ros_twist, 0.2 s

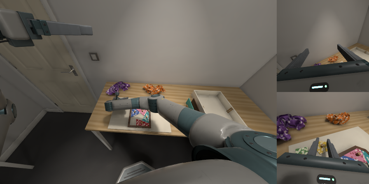R 703 -103 930, 53 -64 -56, -77 -64 0, 35. L 552 77 1558, 67 -70 -24, -72 -69 2, 128. Camera 134 -22 1637, 66 -20 -73, -29 -96 0

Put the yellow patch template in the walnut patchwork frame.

right_twist: {linear: {x: 0.000, y: 0.001, z: -0.020}, angular: {x: 0.00, y: 0.00, z: 0.00}}
right_gripper: {position: 0.035}
left_twist: {linear: {x: 0.000, y: 0.000, z: 0.000}, angular: {x: 0.00, y: 0.00, z: 0.00}}
left_gripper: {position: 0.128}
